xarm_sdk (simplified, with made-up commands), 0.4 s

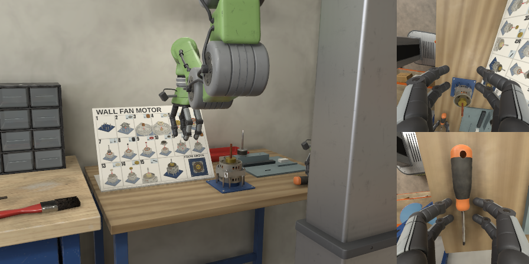R 427 -390 17, 1 7 -100, 100 -9 0, 38, tips 18 -27 146, 18 27 146, -18 27 147, -18 -27 147. L 502 112 206, -1 0 -100, 99 12 -1, 51, tips 18 33 147, 18 -33 147, -18 -33 147, -18 33 147. Base. Camera -519 538 423, 89 -41 -19, -42 -91 1
right.set_servo_cartesian([426.7, -389.8, 16.9, 180.0, -3.9, 84.6])
right.set_gripper_position(255)
right.move_thumb(18.4, -27.1, 146.4)
right.move_index(18.4, 26.8, 146.5)
right.move_middle(-18.4, 26.8, 146.6)
right.move_ring(-18.4, -26.9, 146.6)
left.set_servo_cartesian([502.2, 111.6, 206.1, -179.6, -0.1, 97.1])
left.set_gripper_position(343)
left.move_thumb(18.4, 33.5, 146.7)
left.move_index(18.4, -33.3, 147.0)
left.move_middle(-18.4, -33.3, 147.0)
left.move_ring(-18.4, 33.4, 146.9)
base.move(0.0, 0.0, 0.0)

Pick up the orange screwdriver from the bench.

right.set_servo_cartesian([426.7, -389.8, 17.1, 180.0, -3.8, 84.6])
right.set_gripper_position(162)
right.move_thumb(18.4, -20.1, 146.4)
right.move_index(18.4, 18.7, 146.5)
right.move_middle(-18.4, 18.7, 146.6)
right.move_ring(-18.4, -18.7, 146.7)
left.set_gripper_position(346)
left.move_thumb(18.4, 33.7, 146.8)
left.move_index(18.4, -33.9, 146.4)
left.move_middle(-18.4, -33.9, 146.4)
left.move_ring(-18.4, 33.9, 146.4)
base.move(-0.1, 0.0, 0.0)
